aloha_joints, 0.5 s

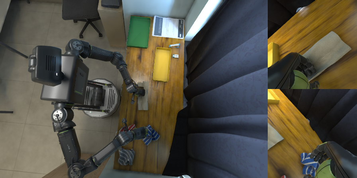R joints 92 67 -96 109 -110 54 -146, 510 -286 900, -1 0 -100, 97 25 -1, 46, tips 15 16 124, 21 77 125, 4 77 125, -13 78 122, -28 79 109. L joints 50 9 -60 89 28 -96 60, 485 -9 772, -26 0 -97, -97 -3 26, 20, tips 15 -29 124, 21 -65 125, 4 -65 125, -12 -65 122, -28 -68 109. Torso joints 354. Base. Camera 467 -190 1922, -2 20 -98, 100 8 0
[0.871, 0.157, -1.043, 1.559, 0.486, -1.684, 1.049, 0.21, 0.015, -0.029, 0.124, 0.021, -0.065, 0.125, 0.004, -0.065, 0.125, -0.012, -0.065, 0.122, -0.028, -0.068, 0.109, 1.614, 1.175, -1.672, 1.904, -1.920, 0.951, -2.544, 0.47, 0.015, 0.016, 0.124, 0.021, 0.077, 0.125, 0.004, 0.077, 0.125, -0.013, 0.078, 0.122, -0.028, 0.079, 0.109, 0.354, 0.000, 0.000, 0.000]

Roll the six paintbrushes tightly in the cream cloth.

[0.844, 0.170, -1.050, 1.630, 0.475, -1.720, 1.081, 0.21, 0.015, -0.030, 0.124, 0.021, -0.065, 0.125, 0.004, -0.064, 0.125, -0.012, -0.066, 0.122, -0.028, -0.068, 0.109, 1.614, 1.175, -1.672, 1.904, -1.920, 0.951, -2.544, 0.48, 0.015, 0.016, 0.124, 0.021, 0.077, 0.125, 0.004, 0.077, 0.125, -0.013, 0.077, 0.122, -0.028, 0.079, 0.109, 0.354, 0.000, 0.000, 0.000]
